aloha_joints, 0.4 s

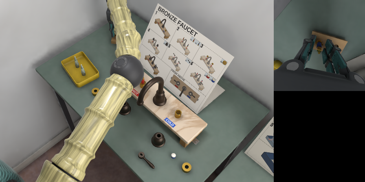R joints 101 17 68 49 -70 -83 23, 1006 -134 58, 0 0 -100, 11 -99 0, 30. Torso joints 497. Camera -13 -563 1129, 54 18 -82, 29 -96 -1
[1.763, 0.290, 1.193, 0.856, -1.220, -1.452, 0.396, 0.27, 0.497]

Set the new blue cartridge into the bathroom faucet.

[1.763, 0.291, 1.192, 0.857, -1.220, -1.451, 0.397, 0.00, 0.497]
